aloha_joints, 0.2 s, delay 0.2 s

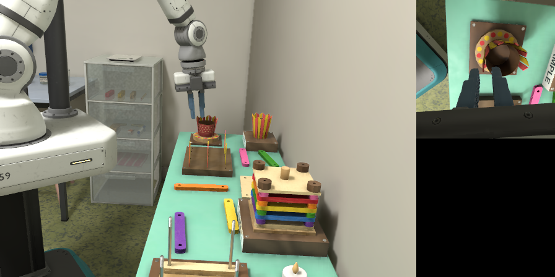R joints -87 26 118 -6 30 -59, 99 482 771, 6 11 -99, 48 87 13, 15. Torso joints 357. Camera 932 -148 1040, -74 60 -31, 61 79 5
[-1.516, 0.456, 2.059, -0.112, 0.516, -1.026, 0.14, 0.357]

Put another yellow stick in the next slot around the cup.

[-1.344, 0.392, 2.107, -0.042, 0.571, -1.191, 0.14, 0.357]
